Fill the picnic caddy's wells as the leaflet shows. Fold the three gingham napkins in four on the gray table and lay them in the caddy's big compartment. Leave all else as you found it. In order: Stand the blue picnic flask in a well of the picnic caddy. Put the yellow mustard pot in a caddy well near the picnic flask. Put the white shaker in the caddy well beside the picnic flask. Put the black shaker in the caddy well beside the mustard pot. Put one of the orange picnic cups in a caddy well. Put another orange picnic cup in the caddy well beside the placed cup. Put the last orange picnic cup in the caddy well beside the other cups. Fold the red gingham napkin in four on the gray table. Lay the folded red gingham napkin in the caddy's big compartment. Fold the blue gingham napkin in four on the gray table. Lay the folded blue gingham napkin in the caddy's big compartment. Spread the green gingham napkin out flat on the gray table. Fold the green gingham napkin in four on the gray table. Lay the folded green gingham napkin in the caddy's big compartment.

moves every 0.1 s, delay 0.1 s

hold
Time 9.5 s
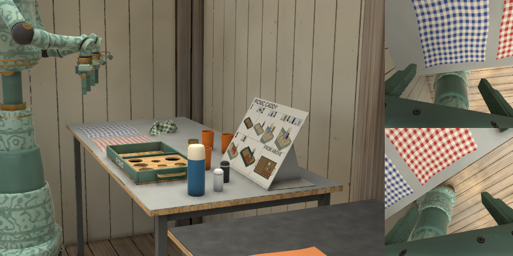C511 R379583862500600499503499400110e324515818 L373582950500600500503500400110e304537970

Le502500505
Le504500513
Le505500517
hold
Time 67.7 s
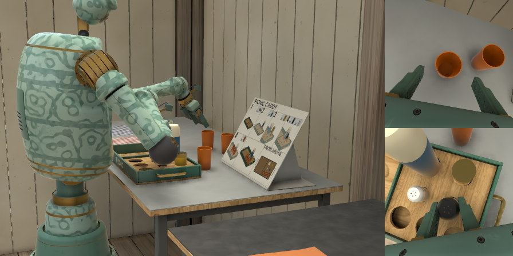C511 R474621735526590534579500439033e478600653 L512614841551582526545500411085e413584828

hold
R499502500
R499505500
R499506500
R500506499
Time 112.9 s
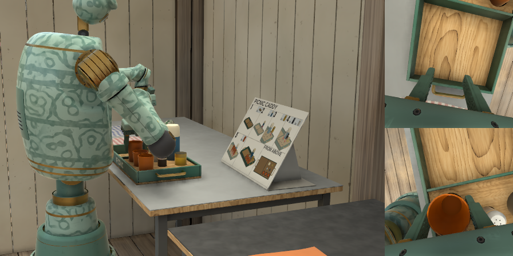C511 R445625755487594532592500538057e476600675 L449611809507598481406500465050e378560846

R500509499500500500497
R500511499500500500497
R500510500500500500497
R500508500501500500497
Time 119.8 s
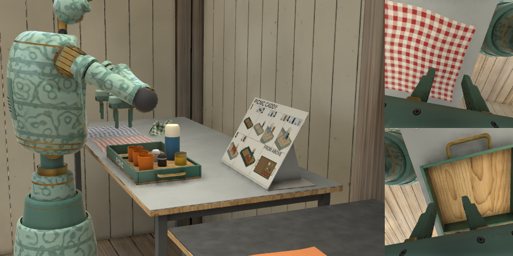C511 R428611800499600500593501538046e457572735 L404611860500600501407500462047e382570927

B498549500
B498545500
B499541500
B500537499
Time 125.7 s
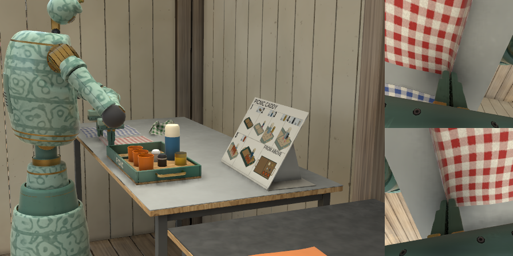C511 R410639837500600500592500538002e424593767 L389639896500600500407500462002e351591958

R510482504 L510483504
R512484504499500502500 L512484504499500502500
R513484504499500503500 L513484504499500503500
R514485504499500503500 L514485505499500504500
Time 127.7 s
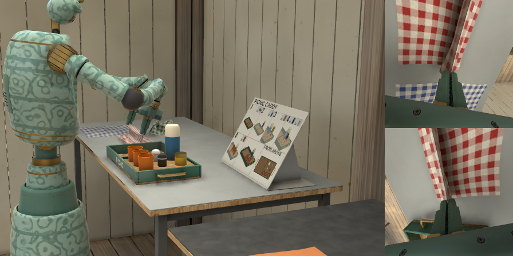C511 R444629850466593487586536535002e440578788 L422628909466593486414464465002e376577952

R514516504498500503500 L513516505499500504500
R510514503498500502500 L510513504499500503500
R506510502499500502500 L506510503499500502500
R503505501 L503505501
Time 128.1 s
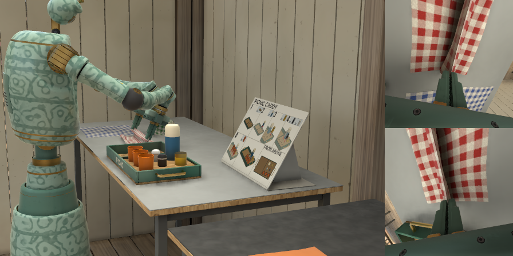C511 R450635851461591484584542534002e439580795 L428634910461591484416458466002e381579945

hold
hold
L499500500
hold
R500500500
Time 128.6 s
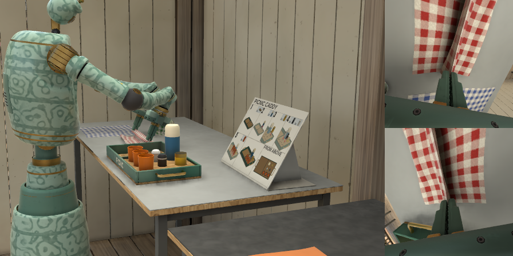C511 R450636852461591484584542534002e438580797 L428635910461591484416458466002e382579944

R502503500 L501503501
R504506500 L503506502
R506509501 L505508502
R507509501500500500511 L506508502501500500512
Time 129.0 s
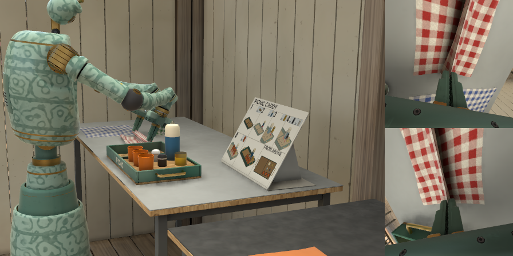C511 R451637852461591484584542534002e438581798 L429637911461590483416457466002e382580943

R507505501500500498500 L506506503501500499500
R506502502501500497520 L506502502501500497523
R506500503502500496500 L506500502502500496500
R506500503502500495505 L507500503502500495505
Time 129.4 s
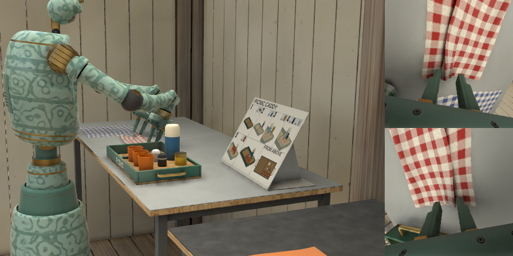C511 R454640853462591485585541534030e437582800 L432639912462591484416459465030e383581940

R507501503502500493500 L508501503502500493500
R508502504503500492504 L508502503503500492504
R509502504504500492500 L508502503504500491500
R509502504504500491500 L509502504504500491500
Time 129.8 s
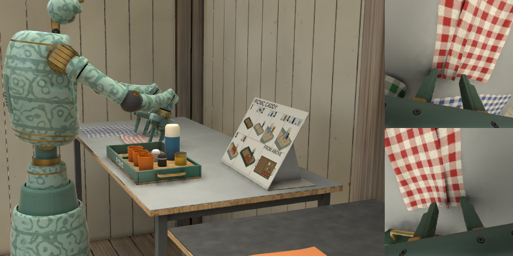C511 R458641854471595488588531536039e437583799 L435640913471595488412468464039e382581941

R509501504504500490500 L510502504504500490500
R510500504504500489500 L510501504504500490500
R510499504504500489500e495507493 L509499504504500489500
R510497504504500489500 L510497504504500489500
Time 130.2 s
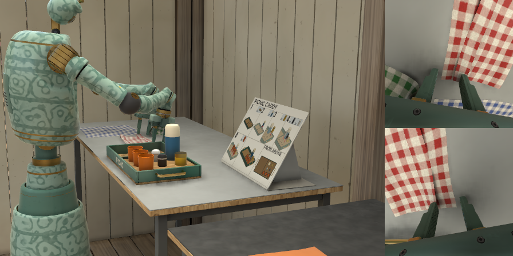C511 R462641856485599494591516537039e436585796 L439641915484599494409483463039e379583943

R509495503504500490500 L509495503504500490500
R506492502503500492500 L507492502503500492500
R503487501502500496500 L503487501502500495500
R501482501 L501482501
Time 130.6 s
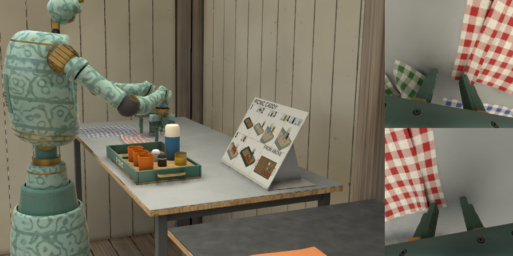C511 R466639857500600500593500538039e435586793 L443638916500600500407499462039e377583946

R500477500 L500477501
R499475499 L500474500
R499478499 L499478499e504492503
R499484500 L499484500
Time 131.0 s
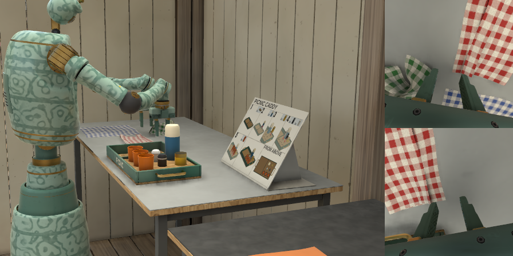C511 R466630857500600500593500538039e437583792 L443630917501600500407501462039e378580948

R500491500 L499491500
hold
hold
L500500500
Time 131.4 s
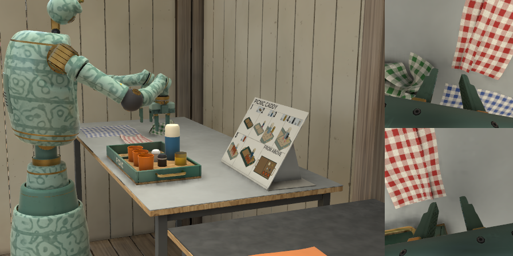C511 R466626857500600500593500538039e439580791 L443625917500600500407500462039e378578949

R498499500 L499500499
R494500498 L495500497
R487501495 L488501495
R478502492 L480502492
R470503489 L473502488
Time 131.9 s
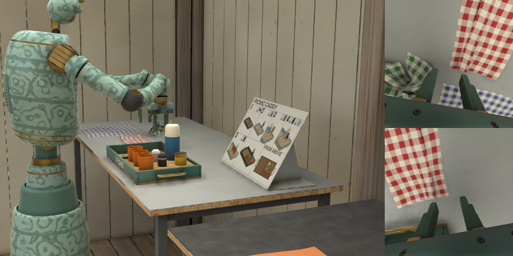C511 R464626856500600500593500538039e438581790 L441626916500600500407500462039e377579950

R465504487e493508480 L468503486
R463505486500500500500e492508480 L466505485
R465506487e492507482 L468506486
R469508488e492507485 L471508488
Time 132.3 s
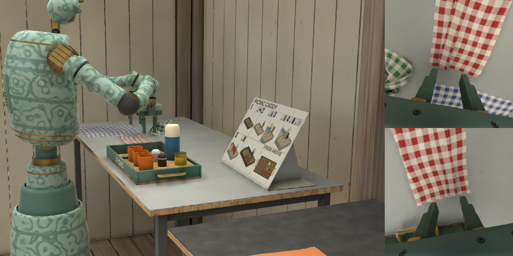C511 R450628851500600500593499538039e436584781 L429627910501600500407501462039e371581954

R474514490 L475514489
R477521491 L478520491
R482524493 L482523493
R487523495 L487523495
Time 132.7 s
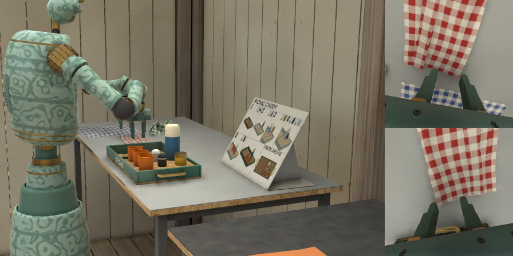C511 R437635846500600500593500538039e430589775 L417634905501600500407501462039e363586955

R493518497 L493518497e491513494
R498513499 L497513499
R500509500 L499509500
R500507500 L500507500
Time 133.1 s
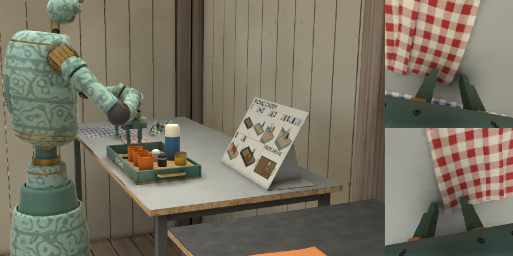C511 R435642845500600500593500538039e427592774 L414641904500600500407500462039e361590953

R500505500 L500505500
R500503500 L500503500
L500502499
R499501500
